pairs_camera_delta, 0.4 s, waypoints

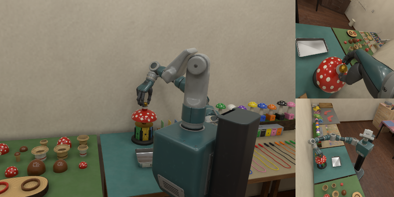R -15 28 1340, -5 96 28, -65 19 -74, 39, tips 15 20 124, 24 73 125, 6 75 125, -10 40 61, -22 40 56. Base. Camera 653, 5 -96 -29

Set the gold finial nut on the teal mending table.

position x=+0 y=-1 z=+1 rotation rx=-1.1 ry=+34.2 rz=+10.2 grip=-1 thumb thumb_x=+0 thumb_y=+0 thumb_z=+0 index index_x=+0 index_y=+0 index_z=+0 middle middle_x=+0 middle_y=-1 middle_z=+0 ring ring_x=+0 ring_y=+0 ring_z=+3 little little_x=+0 little_y=+0 little_z=+2 | base forward=+0 left=+0 turn_left=+0.0
